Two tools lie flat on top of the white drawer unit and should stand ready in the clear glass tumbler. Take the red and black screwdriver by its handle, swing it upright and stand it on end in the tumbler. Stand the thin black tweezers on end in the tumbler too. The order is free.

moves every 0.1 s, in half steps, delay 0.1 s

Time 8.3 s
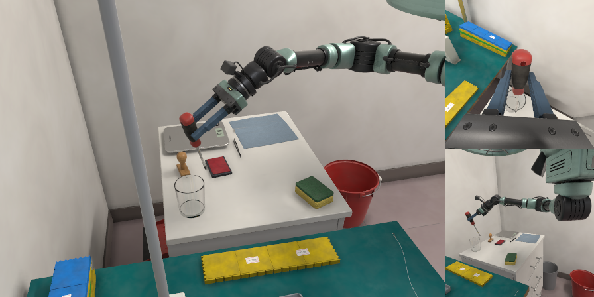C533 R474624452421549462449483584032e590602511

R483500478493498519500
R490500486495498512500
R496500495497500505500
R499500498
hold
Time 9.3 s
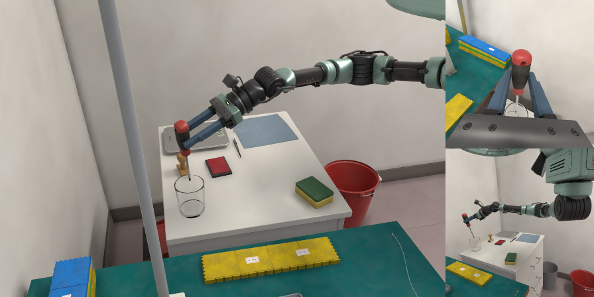C533 R470627448416537460450480584032e590611509

R495562504513500501500
R494564502515500500500
R497562497518500499500
R498558492521500500500
R499550488523500500500
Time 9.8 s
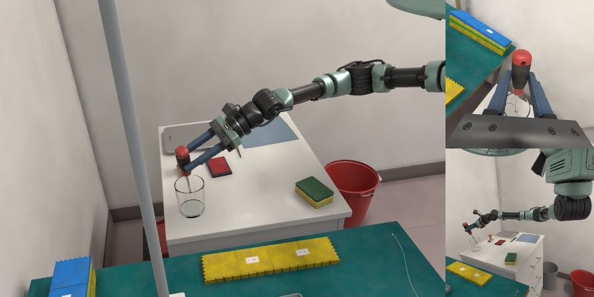C533 R469644448416542465450468580032e589617506

R501542487523502500500
R501532489519502501500
R500524492515500500500
R500514492510498499500
R501508496506500498500
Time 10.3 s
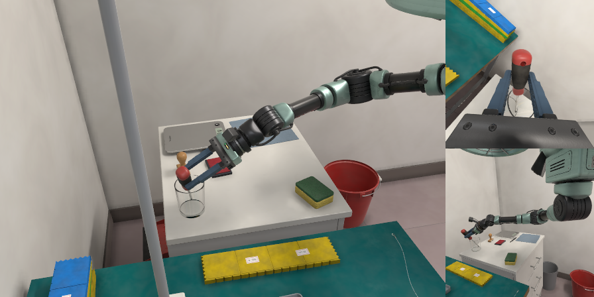C533 R469653445416548474451454574032e587621502

hold
hold
hold
R500498500501500502520
R502498499502498501524
R509496504502500499500
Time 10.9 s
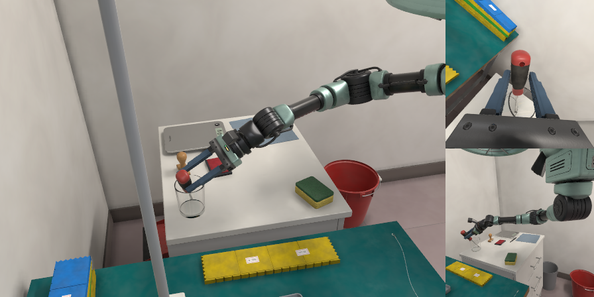C533 R469654445416548475451453573044e586621501

R517490508500502500511
R528484519496508501500e522506525
R539482528494514500500
R543484540494522500500
R538486547492530500500
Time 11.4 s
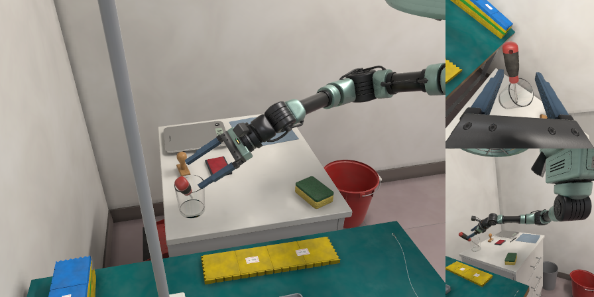C533 R477650450414548480456454578062e591622506

R532492553490534501500
R526498555487536499500
R522502554487536499500e513504509
R519504551490536501500e494434531
R520506555490536501500e483398534
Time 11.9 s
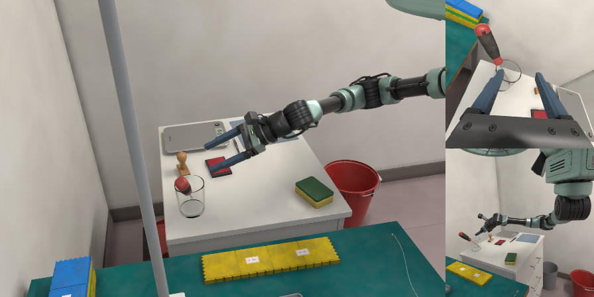C533 R485649464412547504485463592062e598630509

R519508559487538499496e485416521
R518508557487538499500e490452507
R517510553487536499491e494482500
R517512553487536499500e495498495
R518514555487536499495e497502497
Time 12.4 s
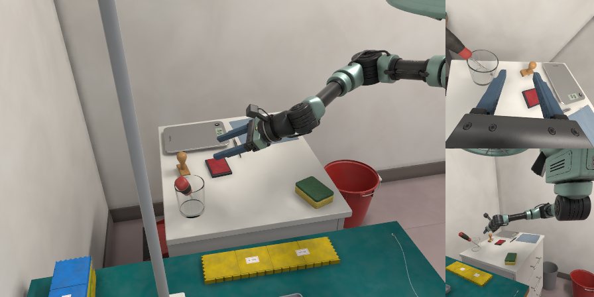C533 R490651480417548529518474595053e596612514

R517516553487536499500e493492496
R518516555489538499496e486476494
R515516554490536501500e483466492
R515518554490536501495e485468492
R517520551489536499500e485470490
